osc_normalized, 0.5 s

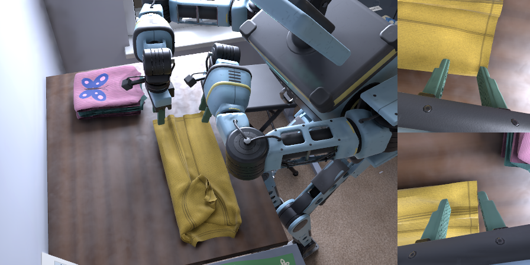R 465 -207 58, 4 -4 -100, -15 -99 3, 42. L 338 -150 55, 26 -5 -96, -34 -94 -4, 42. Base. Camera 779 607 985, -32 -57 -76, -88 48 0

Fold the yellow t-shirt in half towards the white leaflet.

[-0.003, 0.012, -0.010, 0.065, 0.044, -0.162, 0.23, -0.026, -0.092, -0.020, -0.041, 0.013, 0.115, 0.23, 0.000, -0.002, 0.000]
